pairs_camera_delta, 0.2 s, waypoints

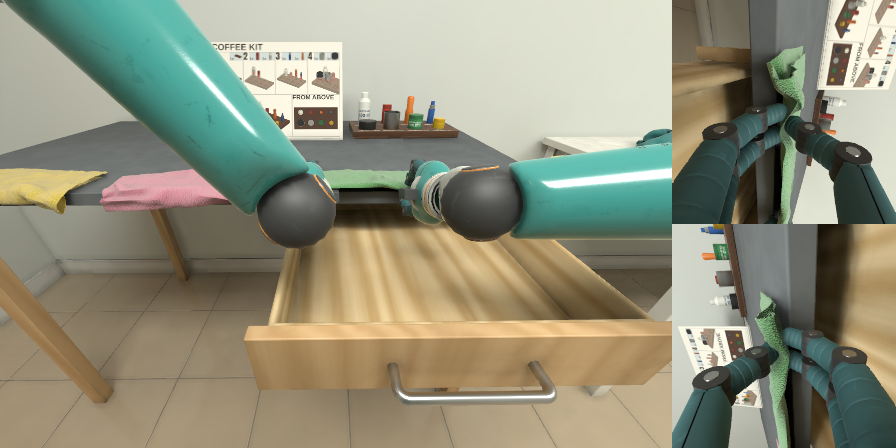R 137 -65 486, -2 -19 98, 0 98 19, 0, tips 0 -10 146, 12 6 148, -12 6 148. L -39 -64 476, -1 -22 98, 0 -98 -22, 0, tips 0 8 147, 12 -5 148, -12 -7 148. Base. Head 0 32. Camera 1061, 0 -85 -52

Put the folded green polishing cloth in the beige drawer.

R: position x=+0 y=-2 z=-2 rotation rx=-0.5 ry=+0.0 rz=+0.0 thumb thumb_x=+0 thumb_y=+27 thumb_z=-15 index index_x=+0 index_y=-21 index_z=-11 middle middle_x=+0 middle_y=-22 middle_z=-12 | L: position x=+0 y=-2 z=-2 rotation rx=-0.5 ry=+0.0 rz=+0.0 thumb thumb_x=+0 thumb_y=-28 thumb_z=-17 index index_x=+0 index_y=+23 index_z=-13 middle middle_x=+0 middle_y=+21 middle_z=-12 | base forward=+0 left=+0 turn_left=+0.0
